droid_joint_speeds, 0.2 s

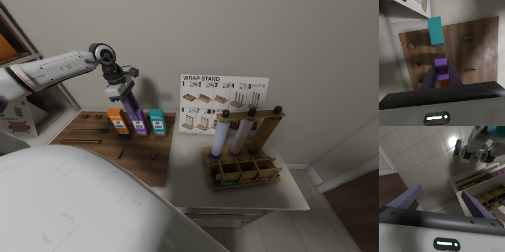R joints -1 116 21 111 -58 97 -152, 340 -390 311, 0 0 -100, 0 100 0, 128. L joints 100 92 -96 100 -84 89 -50, 377 501 144, 8 -12 -99, -84 -54 0, 31. Torso joints 354. Base. Head 34 45. Camera 137 45 525, 59 39 -71, 56 -83 0

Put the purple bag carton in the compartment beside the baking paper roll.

[0.00, 0.00, 0.00, 0.00, 0.00, 0.00, 0.00, 0.00, 0.02, 0.00, 0.03, 0.00, 0.01, 0.05, 0.01, 0.78, 0.000, 0.000, 0.000, 0.00, 0.00, 0.00]
